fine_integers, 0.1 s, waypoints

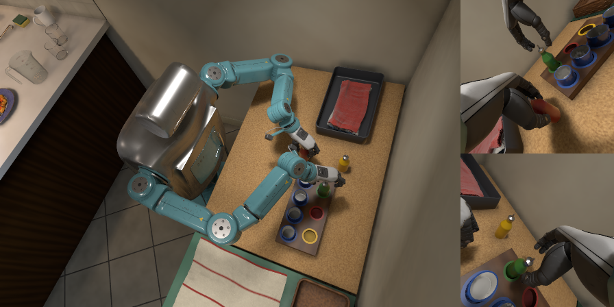R 610 60 936, 3 1 -100, 93 37 3, 60, tips 15 9 125, 21 84 125, 4 84 125. L 497 170 884, 2 0 -100, -99 14 -2, 32, tips 16 -21 124, 21 -67 125, 4 -68 125. Base. Camera 667 -333 1984, -36 31 -88, 88 43 -21
61039,5978,93550,17476,25913,360,5995,1528,924,12469,2137,8408,12545,394,8429,12549,49675,17037,88406,-20534,23585,-277,3196,1585,-2065,12403,2149,-6716,12517,391,-6806,12539,0,0,0

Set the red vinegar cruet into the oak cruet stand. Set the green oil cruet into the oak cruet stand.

60936,4886,95133,17467,25915,357,5902,1536,935,12472,2133,8430,12545,400,8389,12553,49655,17014,89000,-20529,23588,-271,1729,1679,-3350,12202,2138,-6011,12409,399,-6206,12342,0,0,0
